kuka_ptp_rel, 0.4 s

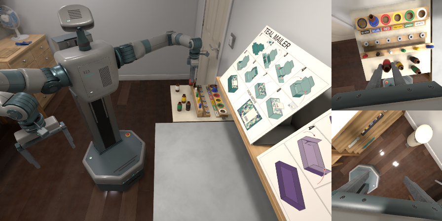R joints -25 120 31 127 -66 76 -132, 436 -372 235, 0 0 -100, 0 -100 0, 128. L joints 108 98 -96 119 94 -101 70, 364 577 161, 0 -1 -100, 75 -67 0, 32. Torso joints 648. Base. Camera 1061 -334 856, -55 51 -66, 68 73 0

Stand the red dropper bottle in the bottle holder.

R: PTP_REL {A1 0.06, A2 -0.05, A3 -0.01, A4 0.05, A5 -0.01, A6 0.03, A7 0.02}
L: PTP_REL {A1 -3.38, A2 -7.35, A3 -0.09, A4 -17.73, A5 -2.26, A6 3.10, A7 -10.78}
L: GRIP(21.9)
